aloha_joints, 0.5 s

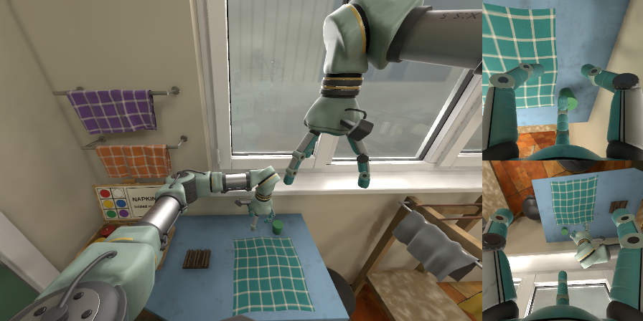R joints 128 -3 -94 64 -97 126 116, 446 82 477, 0 0 -100, 0 100 0, 142, tips 0 -82 147, 71 41 147, -71 41 147. L joints 74 40 -79 92 -147 117 81, 543 268 107, 4 13 -99, 34 93 13, 61, tips 0 39 147, 34 -19 147, -34 -19 147. Torso joints 376. Base. Head 34 28. Camera 103 53 659, 73 49 -47, 56 -83 0
[1.300, 0.706, -1.385, 1.603, -2.573, 2.034, 1.408, 0.43, 0.000, 0.039, 0.147, 0.034, -0.019, 0.147, -0.034, -0.019, 0.147, 2.242, -0.058, -1.634, 1.122, -1.696, 2.200, 2.020, 1.00, 0.000, -0.082, 0.147, 0.071, 0.041, 0.147, -0.071, 0.041, 0.147, 0.376, 0.000, 0.000, 0.000, 0.593, 0.486]

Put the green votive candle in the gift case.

[1.334, 0.429, -1.442, 1.200, -2.529, 1.917, 1.368, 0.43, 0.000, 0.039, 0.147, 0.033, -0.019, 0.147, -0.033, -0.019, 0.147, 2.243, -0.060, -1.634, 1.120, -1.696, 2.201, 2.019, 1.00, 0.000, -0.082, 0.147, 0.071, 0.041, 0.147, -0.071, 0.041, 0.147, 0.376, 0.000, 0.000, 0.000, 0.593, 0.486]
